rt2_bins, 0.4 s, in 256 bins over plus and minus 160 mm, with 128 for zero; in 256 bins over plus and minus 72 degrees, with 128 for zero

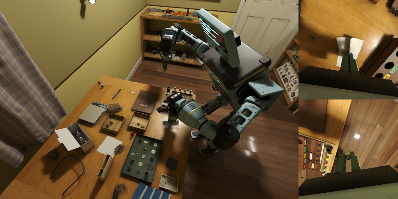R 443 -266 162, 0 -1 -100, 1 -100 1, 15. L 525 134 20, 0 0 -100, -34 -94 0, 2. Base. Camera 806 665 843, -17 -67 -72, -97 25 0

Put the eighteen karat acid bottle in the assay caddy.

0 128 128 128 128 128 128 255 128 127 126 128 128 128 241 128 128 128
